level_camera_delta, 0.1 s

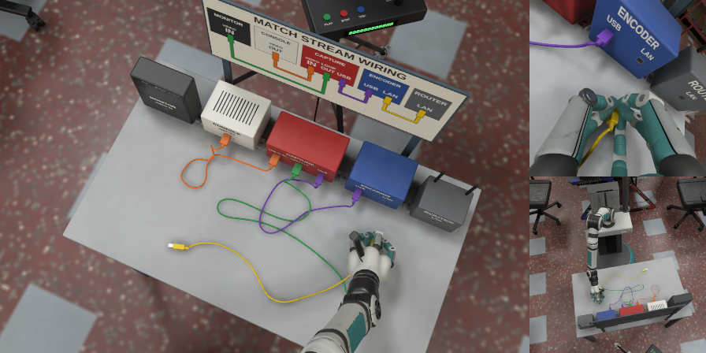R 268 1373 266, 27 63 73, 82 24 -52, 11, tips 0 -14 143, 10 -4 141, 5 8 141, -6 16 143, -12 -8 143. Base. Camera 1403, 0 95 30, 100 0 0

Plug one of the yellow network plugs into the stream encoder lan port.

R500503500496500501504t500496502i506499503m504505503r497498500l498503501 B500500500
